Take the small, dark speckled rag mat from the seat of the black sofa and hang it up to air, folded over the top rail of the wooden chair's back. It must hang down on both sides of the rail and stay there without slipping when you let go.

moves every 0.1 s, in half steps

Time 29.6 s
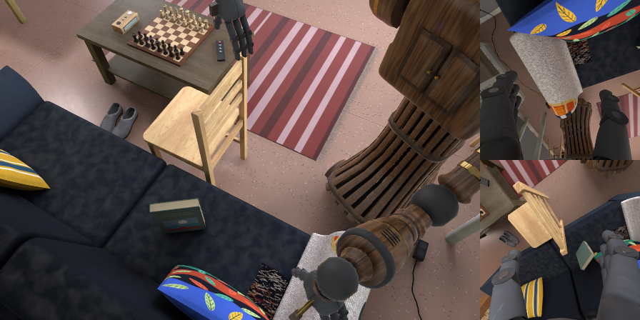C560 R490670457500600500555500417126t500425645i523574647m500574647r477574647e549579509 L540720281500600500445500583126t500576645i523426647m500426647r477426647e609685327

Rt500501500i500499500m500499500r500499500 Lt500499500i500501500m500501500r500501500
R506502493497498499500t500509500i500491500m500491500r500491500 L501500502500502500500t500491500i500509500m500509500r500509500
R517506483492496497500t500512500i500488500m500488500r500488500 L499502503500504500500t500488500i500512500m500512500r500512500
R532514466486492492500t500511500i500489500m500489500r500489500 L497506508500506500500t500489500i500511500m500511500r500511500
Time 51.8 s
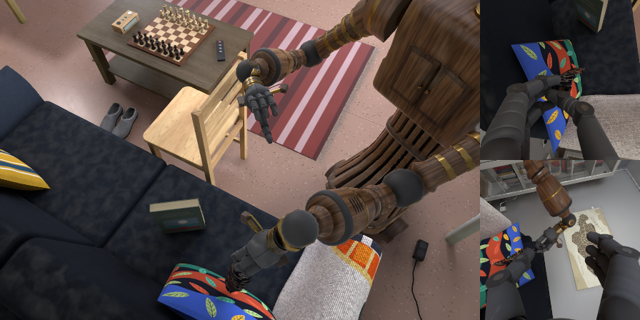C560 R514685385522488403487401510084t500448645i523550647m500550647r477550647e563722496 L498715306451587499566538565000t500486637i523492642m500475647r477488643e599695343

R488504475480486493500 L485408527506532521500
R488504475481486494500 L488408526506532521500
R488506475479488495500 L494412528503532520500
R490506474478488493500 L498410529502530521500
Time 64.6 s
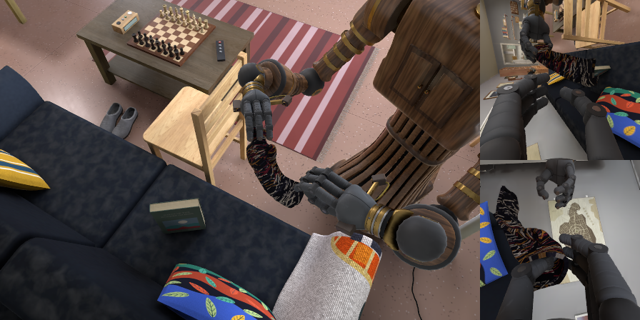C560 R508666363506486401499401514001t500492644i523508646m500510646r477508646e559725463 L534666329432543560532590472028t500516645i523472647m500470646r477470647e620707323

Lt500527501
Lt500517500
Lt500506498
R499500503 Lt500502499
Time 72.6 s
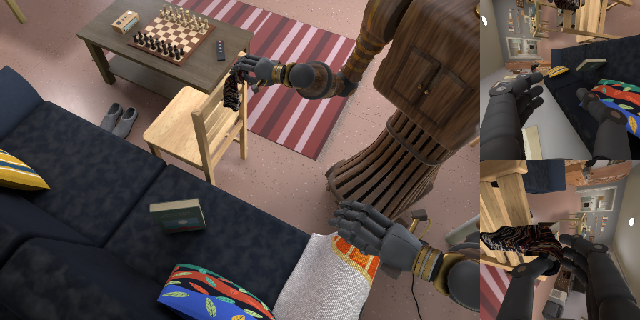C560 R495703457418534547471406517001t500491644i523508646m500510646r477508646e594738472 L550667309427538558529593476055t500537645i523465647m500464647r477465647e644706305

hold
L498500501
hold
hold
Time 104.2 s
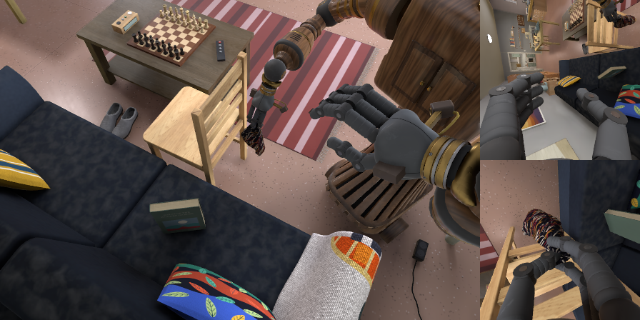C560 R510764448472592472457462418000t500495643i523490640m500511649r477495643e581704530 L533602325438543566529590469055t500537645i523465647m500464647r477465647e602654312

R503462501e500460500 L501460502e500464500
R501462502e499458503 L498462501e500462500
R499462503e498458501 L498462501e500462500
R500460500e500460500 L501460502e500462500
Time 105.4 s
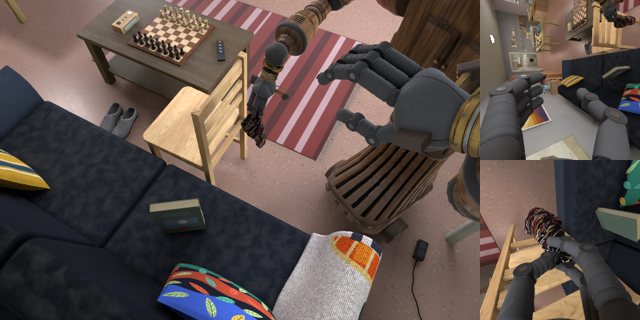C560 R510747448472592472457462418000t500495643i523490640m500511649r477495643e582686529 L532586325438543566529590469055t500537645i523465647m500464647r477465647e602636312

hold
hold
hold
R499500496
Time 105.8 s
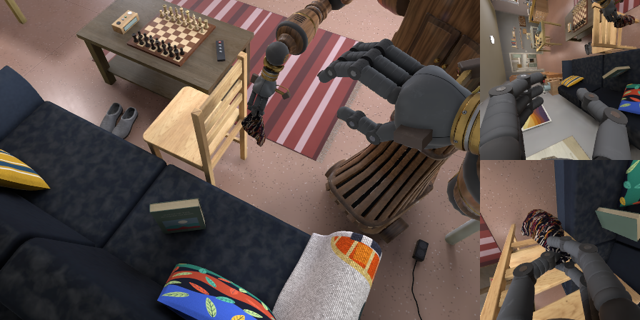C560 R510747449472592472457462418000t500495643i523490640m500511649r477495643e582686530 L532586326438543566529590469055t500537645i523465647m500464647r477465647e602636312

hold
R499496498
R499488496498504501500
R495478493496508501500
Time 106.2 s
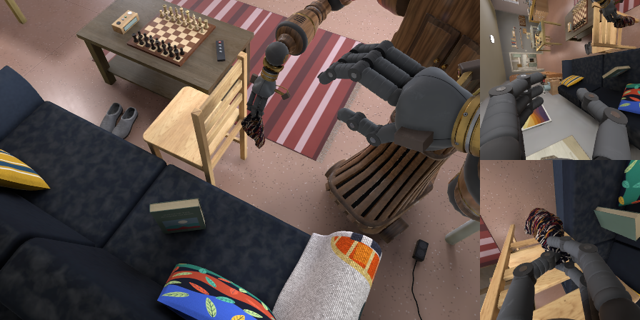C560 R510746448471592472455461419000t500495643i523490640m500511649r477495643e582686529 L532586326438543566529590469055t500537645i523465647m500464647r477465647e602636312

R491464488495514504500
R487450483492522507500
R483438479491528510500 L500498500
R482432475489530511500
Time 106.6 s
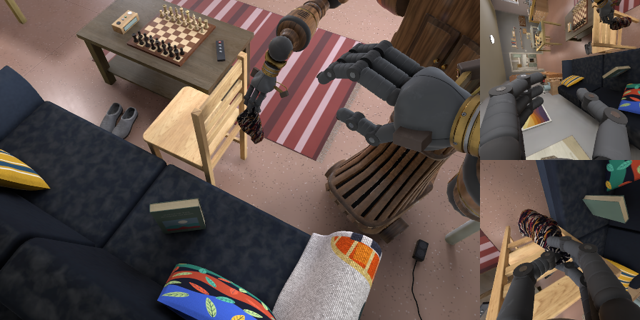C560 R506734443461588472445454431000t500495643i523490640m500511649r477495643e579684530 L532586325438543566529590469055t500537645i523465647m500464647r477465647e602636312

R481430473489530511500
R481428473489530511500
R483428472486532509500 L503498501
R482428475488532509500 L498500501
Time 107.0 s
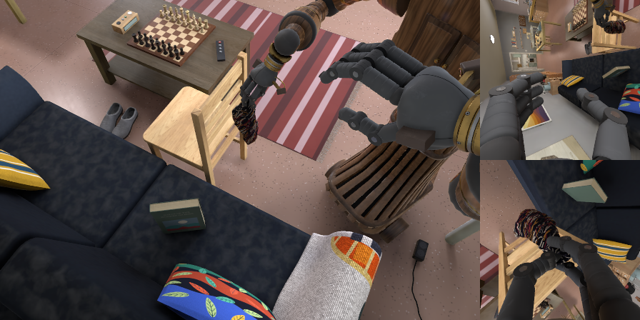C560 R502718437449582475434444450000t500496643i523490640m500511649r477495643e576688524 L533586326438543566529590469055t500537645i523465647m500464647r477465647e602636312

R479430474489530511500m500476489
R481430473489530511500
R483428472489532511500
R481428473489532511500t500521487
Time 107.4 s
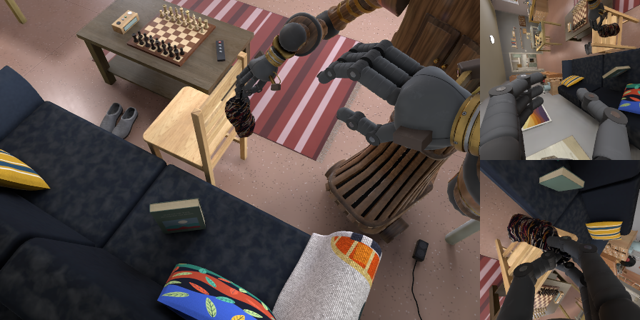C560 R498702432438576482429435472000t500496642i523490640m500512649r477495643e575700507 L532586326438543566529590469055t500537645i523465647m500464647r477465647e602636312

R483432477490530512500
R484436485492530512500
R485442499496532512500
R489448517499532515500
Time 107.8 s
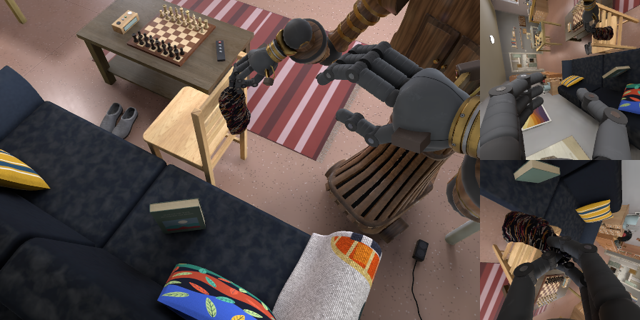C560 R494689430428569494431428492000t500496642i523490640m500512650r477495643e574708483 L532586326438543566529590469055t500537645i523465647m500464647r477465647e602636312

R495454532500532517500 L503496503
R496460540502530516500
R493466543504530516500
R493466543504530516500i500499500 L499500498
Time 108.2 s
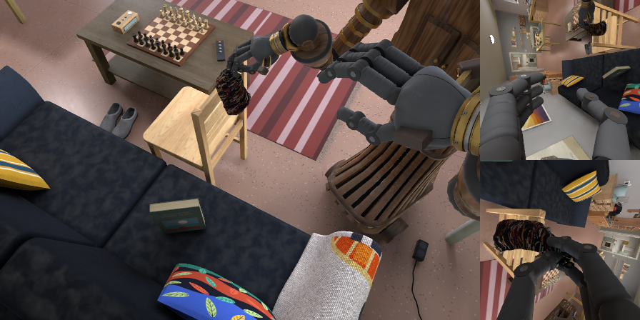C560 R492680440421560512440420506000t500497642i523490640m500512650r477495643e575710475 L532586326438543566529590469055t500537645i523465647m500464647r477465647e602636312

R496464544503532518500
R496464546505532518500
R494466547504530516500
R494466547504530516500r500493497
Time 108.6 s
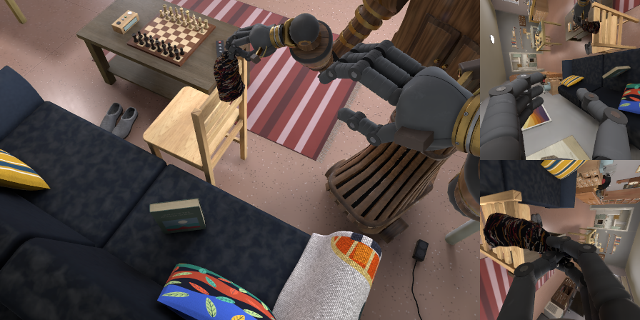C560 R491672450419549532454413516000t500497642i523489640m500512650r477495643e575710472 L532586325438543566529590469055t500537645i523465647m500464647r477465647e602636312

R495470543503526514500
R496476534502522510500
R498482524503516507500 L503498501
R501488513502510506500
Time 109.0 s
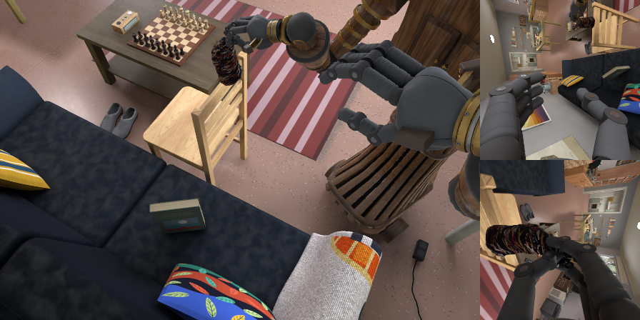C560 R490667456421543544463410521000t500497642i523489640m500512650r477494643e572709471 L533586326438543566529590469055t500537645i523465647m500464647r477465647e602636312

R500496504 L500498500
R499500503 L498500501
hold
hold
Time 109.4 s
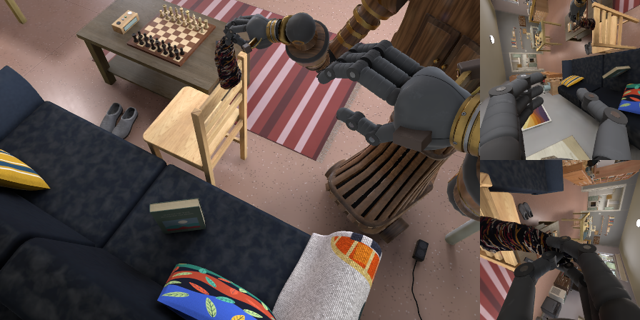C560 R490667457422542546463409521000t500497642i523489640m500512650r477494643e572709471 L532586326438543566529590469055t500537645i523465647m500464647r477465647e602636312

hold
hold
hold
R501498497
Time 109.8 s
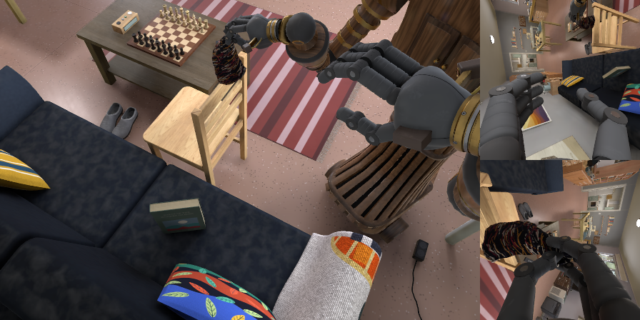C560 R490667457422542546463409521000t500497642i523489640m500512650r477494643e572709471 L532586326438543566529590469055t500537645i523465647m500464647r477465647e602636312

R501498497
hold
hold
L500500500
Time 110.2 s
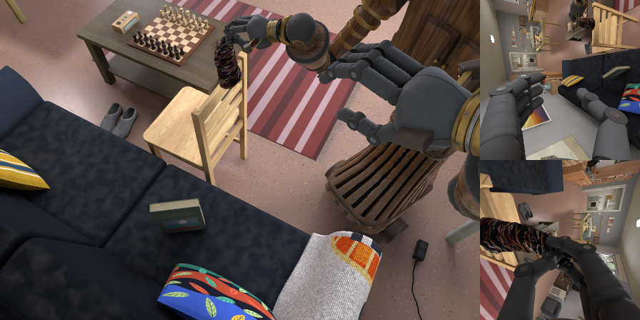C560 R490667457422542545463409521000t500497642i523489640m500512650r477494643e572709470 L532586325438543566529590469055t500537645i523465647m500464647r477465647e602636312

hold
hold
hold
hold
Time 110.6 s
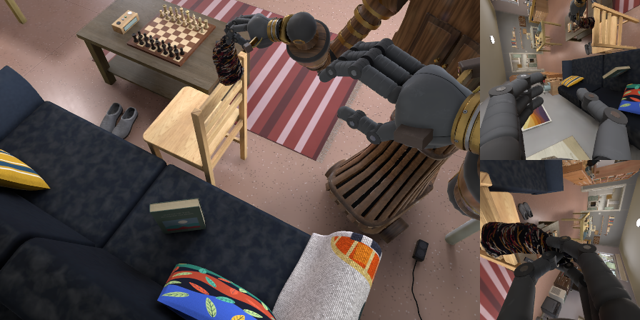C560 R491667457422542546463409521000t500497642i523489640m500512650r477494643e572709471 L533586326438543566529590469055t500537645i523465647m500464647r477465647e602636312

R499500496
hold
hold
hold
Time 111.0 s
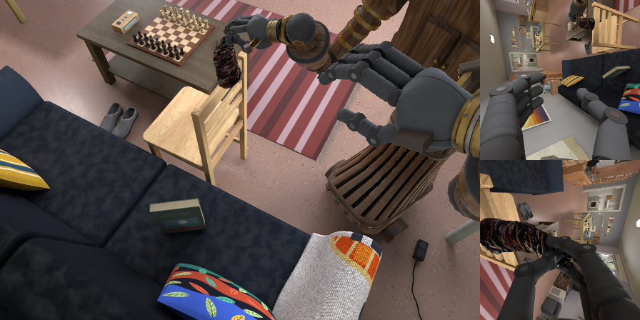C560 R490667457422542545463409521000t500497642i523489640m500512650r477494643e572709470 L532586325438543566529590469055t500537645i523465647m500464647r477465647e602636312

hold
hold
hold
hold
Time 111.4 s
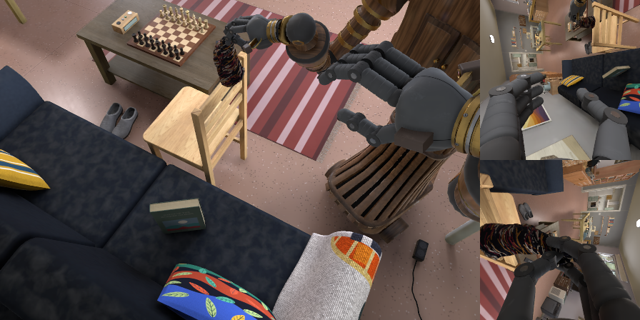C560 R490667456422542545463409521000t500497642i523489640m500512650r477494643e572709470 L532586325438543566529590469055t500537645i523465647m500464647r477465647e602636312

R501498504
hold
hold
hold
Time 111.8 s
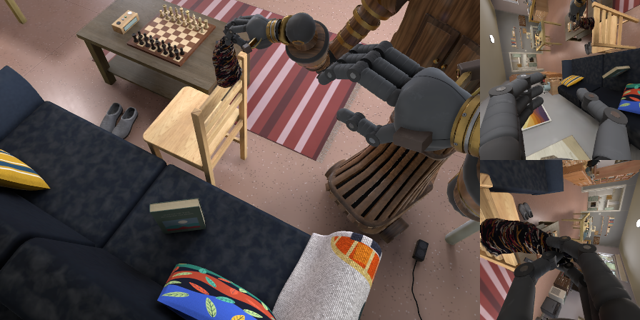C560 R490667457422542545463409521000t500497642i523489640m500512650r477494643e572709470 L532586325438543566529590469055t500537645i523465647m500464647r477465647e602636312

L503498501
R502500499
R500500500
R499500503
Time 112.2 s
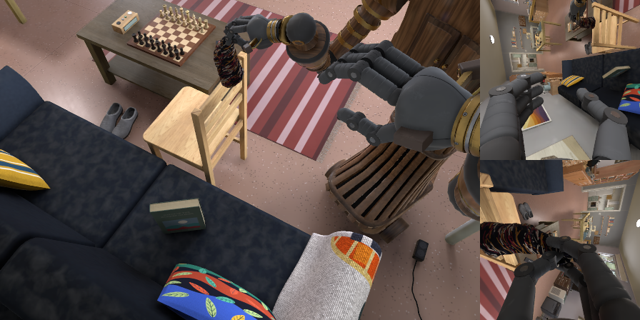C560 R490667457422542545463409521000t500497642i523489640m500512650r477494643e572709470 L532586325438543566529590469055t500537645i523465647m500464647r477465647e602636312

hold
R499498503
R492498507 L503498501
R482500515501500502500
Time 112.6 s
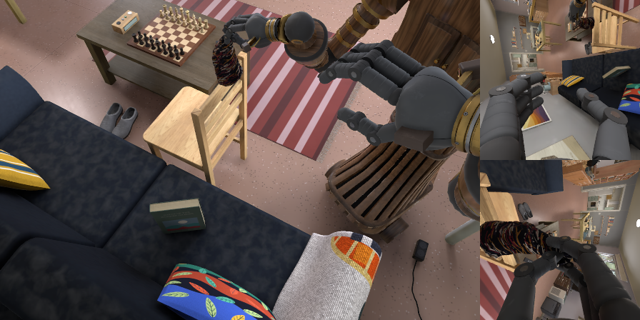C560 R489667458421542545464409521000t500497642i523489640m500512650r477494643e571708473 L532586325438543566529590469055t500537645i523465647m500464647r477465647e602636312

R471500524 L500500500
R461500532501500502500
R453498539
R448498543501500502500
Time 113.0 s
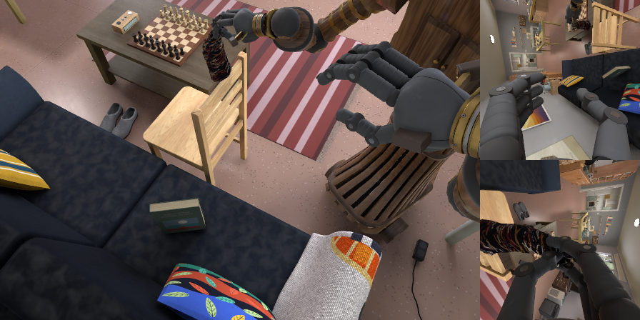C560 R479667466421541546465409520000t500497642i523489640m500512650r477494643e562701491 L532586325438543566529590469055t500537645i523465647m500464647r477465647e602636312

R449496547501500504500
R451498546
R449502541501500502500m500474488 L501498497
R453512533501500502500 L499500498
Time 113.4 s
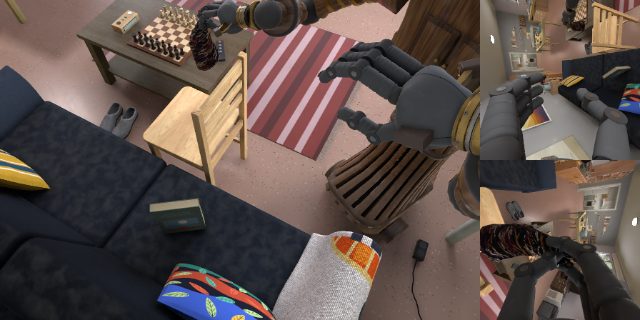C560 R468667475420538547467408520000t500497642i523489640m500512650r477494643e556687510 L532586326438543566529590469055t500537645i523465647m500464647r477465647e602636312

R470536522
R490556512
R504564505497498499500 L503498501
R508566499497498497500
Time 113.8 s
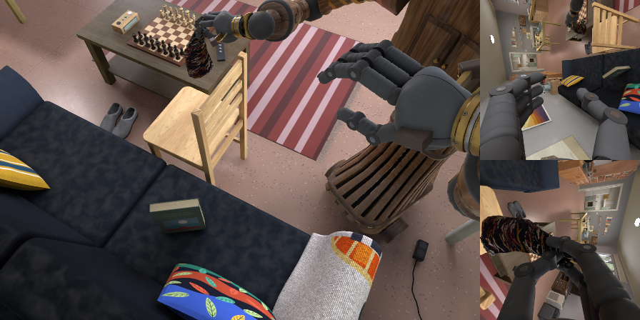C560 R466680478420539546466408520000t500497642i523489640m500512650r477494643e560686515 L532586326438543566529590469055t500537645i523465647m500464647r477465647e602636312

R509566496
R509566496499500496500
R509558501 L501498504
R507546502 L501498502
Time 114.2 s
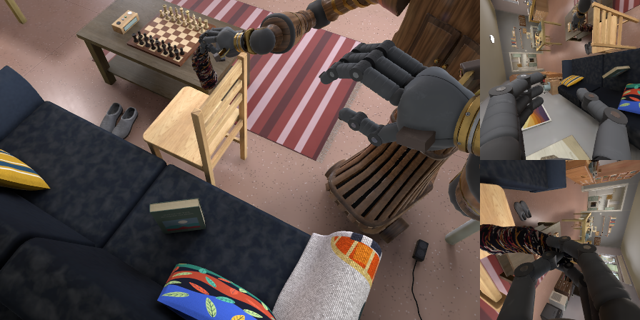C560 R467694477421541545464409521000t500497642i523489640m500512650r477494643e567693513 L533586326438543566529590469055t500537645i523465647m500464647r477465647e602636312

R505534502499500498500 L498500501
R503522501 L498500501
R502508499
hold
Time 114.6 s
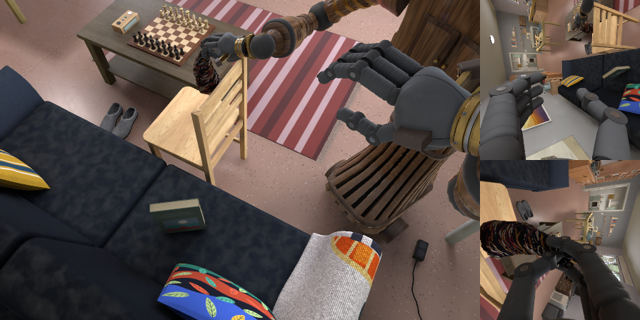C560 R468698477421542545463409521000t500497642i523489640m500512650r477494643e570694512 L532586326438543566529590469055t500537645i523465647m500464647r477465647e602636312

hold
R500498500
R499498498
hold
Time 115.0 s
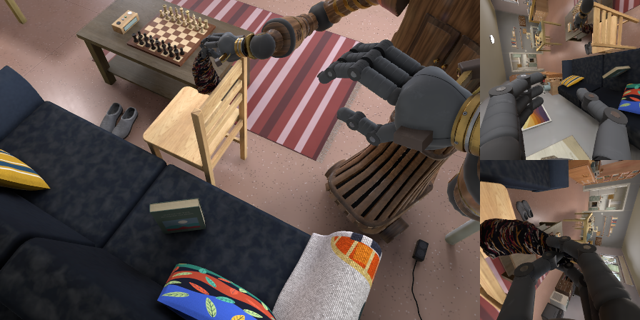C560 R468698477421542545463409521000t500497642i523489640m500512650r477494643e570695512 L532586326438543566529590469055t500537645i523465647m500464647r477465647e602636312

hold
hold
hold
L500500500
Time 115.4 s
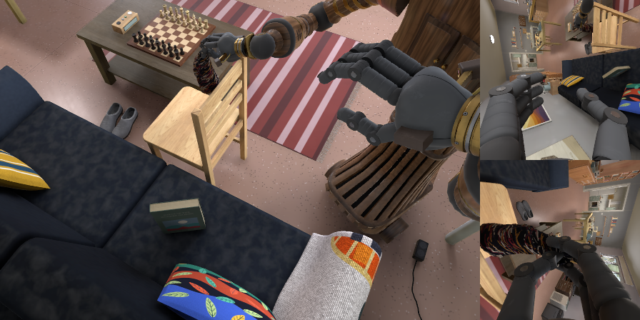C560 R468698477421542545463409521000t500497642i523489640m500512650r477494643e569695512 L532586325438543566529590469055t500537645i523465647m500464647r477465647e602636312

R504502499
R510506498
R517512494
R523522483
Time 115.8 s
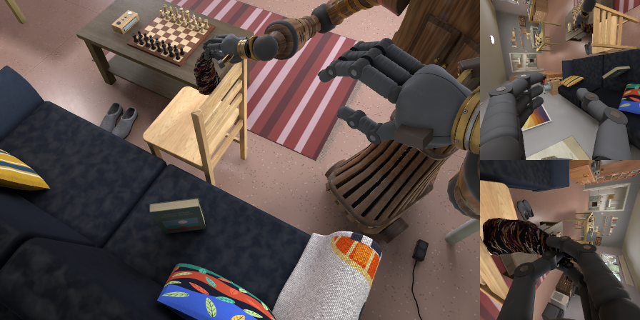C560 R471700476421542545463409521000t500497642i523489640m500512650r477494643e572696511 L533586326438543566529590469055t500537645i523465647m500464647r477465647e602636312

R529530476
R534532476500498500500
R537532479
R540530481501498502500
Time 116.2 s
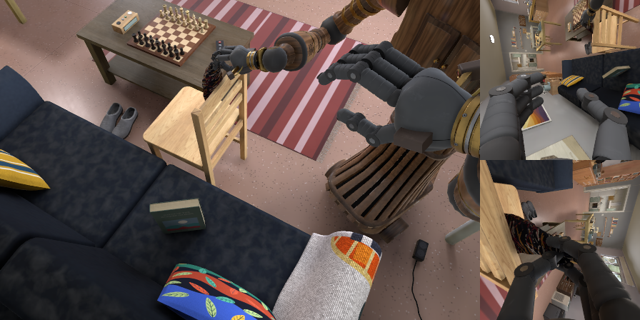C560 R478707471421542544463409521000t500497642i523489640m500512650r477494643e581704505 L532586325438543566529590469055t500537645i523465647m500464647r477465647e602636312

R542528480501496502500
R541526478501494502500
R543524479501494502500
R543524479501494504500 L501498502
